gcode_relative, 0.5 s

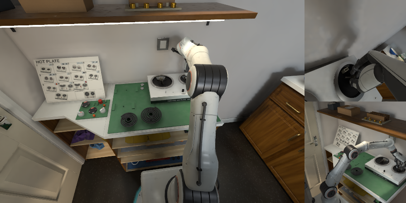R 763 -233 105, -4 2 -100, 47 -88 -3, 11, tips 21 50 176, 34 81 177, 9 83 178, -14 61 79, -31 59 72. Base. Head -7 46. Camera 22 146 631, 69 -8 -72, -12 -99 0

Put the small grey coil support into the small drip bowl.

G91 G1 X0.2 Y-0.2 Z-3.4 A0.0 B0.0 C0.0 S0.0
M100 (thumb) -0.1 -6.5 2.5
M100 (index) 1.0 3.4 1.5
M100 (middle) 0.5 3.5 1.7
